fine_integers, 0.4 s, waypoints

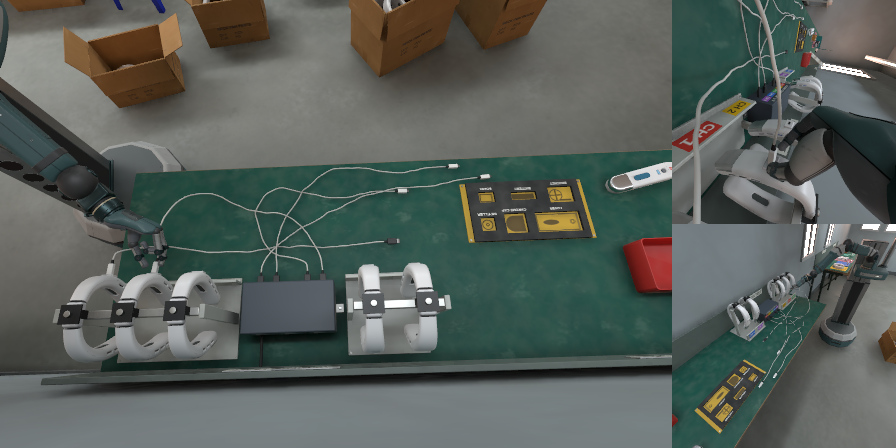R 498 -677 186, -10 -83 -55, 99 -13 2, 12, tips 15 28 124, 15 67 126, 6 43 70. Base. Camera 918 -963 989, 4 33 -94, 98 -21 -3
49846,-67696,18595,17523,15137,-9238,1206,1544,2787,12438,1539,6652,12553,635,4334,6984,0,0,0

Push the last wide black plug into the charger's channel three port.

50701,-61817,21353,17232,15462,-8816,1557,1543,2488,12438,1543,6841,12550,637,4322,7241,-1,0,2
